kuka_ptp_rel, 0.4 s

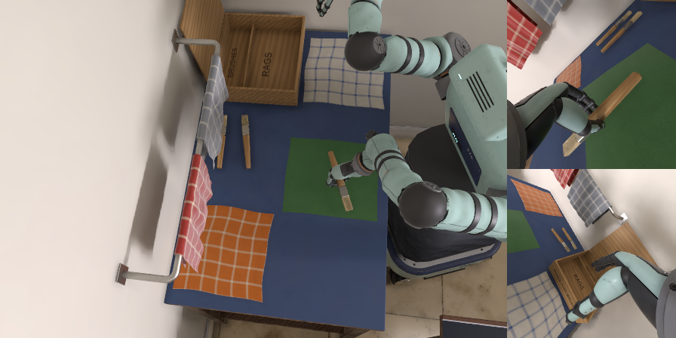R joints 137 19 79 122 25 146 10, 339 -446 324, 0 1 -100, 100 0 0, 81, tips 13 -10 103, 18 89 104, 3 90 105. L joints 138 24 -113 117 -132 72 -72, 442 -52 69, 0 0 -100, -100 4 0, 16, tips 13 -23 104, 18 -52 105, 3 -52 105. Torso joints 145. Base. Camera 686 396 1364, -1 -39 -92, -97 23 -9

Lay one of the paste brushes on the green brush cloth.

L: PTP_REL {A1 -1.17, A2 -1.08, A3 -0.03, A4 2.44, A5 -6.57, A6 -5.48, A7 -1.78}
L: GRIP(1.2)
